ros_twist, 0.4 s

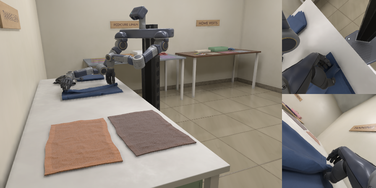R 689 -332 844, 61 33 -72, 52 53 67, 36, tips 15 22 124, 21 72 125, 4 72 125, -12 72 121, -27 75 109. L 306 -161 839, 26 34 -90, 55 72 43, 40, tips 15 -19 125, 21 -74 125, 4 -74 125, -12 -75 121, -28 -77 109. Base. Camera 1853 1027 1301, -83 -48 -28, -50 87 -3

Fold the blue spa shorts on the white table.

right_twist: {linear: {x: -0.025, y: -0.029, z: 0.039}, angular: {x: -0.10, y: 0.20, z: 0.06}}
right_gripper: {position: 0.069}
right_thumb: {thumb_x: 0.000, thumb_y: -0.048, thumb_z: 0.000}
right_index: {index_x: 0.000, index_y: 0.049, index_z: 0.000}
right_middle: {middle_x: 0.000, middle_y: 0.048, middle_z: 0.000}
right_ring: {ring_x: 0.000, ring_y: 0.043, ring_z: 0.003}
right_little: {little_x: 0.000, little_y: 0.040, little_z: -0.002}
left_twist: {linear: {x: -0.003, y: -0.010, z: 0.055}, angular: {x: -0.15, y: 0.11, z: -0.02}}
left_gripper: {position: 0.072}
left_thumb: {thumb_x: 0.000, thumb_y: 0.047, thumb_z: 0.000}
left_index: {index_x: 0.000, index_y: -0.042, index_z: 0.001}
left_middle: {middle_x: 0.000, middle_y: -0.047, middle_z: 0.000}
left_ring: {ring_x: 0.000, ring_y: -0.044, ring_z: 0.000}
left_little: {little_x: 0.002, little_y: -0.037, little_z: -0.001}
cmd_vel: {linear: {x: 0.000, y: 0.000}, angular: {z: 0.000}}
